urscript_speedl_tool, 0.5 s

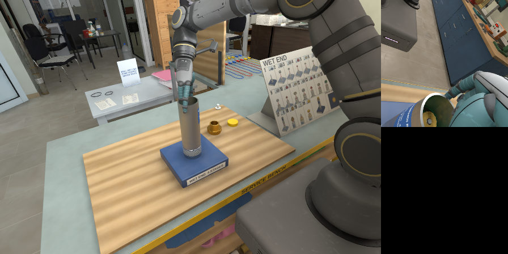R -25 255 506, 0 100 0, -19 0 -98, 47, tips 12 -1 105, 12 80 106, 6 36 62. Base. Camera 1273, -4 56 83, 100 7 0

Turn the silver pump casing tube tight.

speedl(in_tool([0.000, 0.000, 0.000, 0.00, 0.01, -0.48]), a=5)
rq_move(108)
set_thumb([0.000, 0.000, 0.000])
set_index([0.000, 0.000, 0.000])
set_middle([0.000, 0.000, 0.000])
set_base([0.000, 0.000, 0.000])
